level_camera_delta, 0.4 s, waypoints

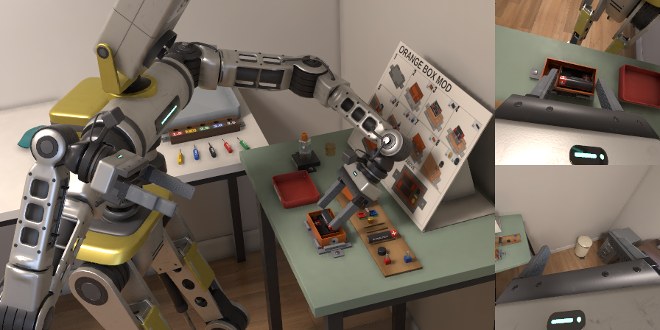R -163 659 952, 89 37 -28, -12 -39 -91, 110. L 96 1022 1379, -71 68 -17, -24 0 97, 73. Base. Camera 1910, -5 54 84, 100 9 0

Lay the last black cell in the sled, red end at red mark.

R500500500 L501492499500494499506 B500500500
